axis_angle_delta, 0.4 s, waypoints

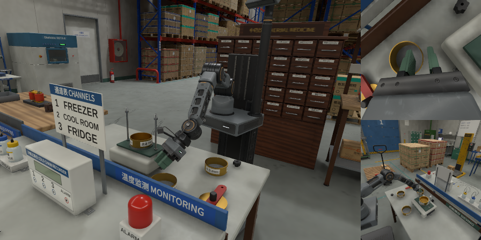R 710 178 92, 72 -21 -67, -28 -96 1, 30. Base. Camera 1232 817 546, -67 -68 -31, -72 69 3

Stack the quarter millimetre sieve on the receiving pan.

position: 1.0 -0.1 -2.2
base: 0.0 0.0 0.0
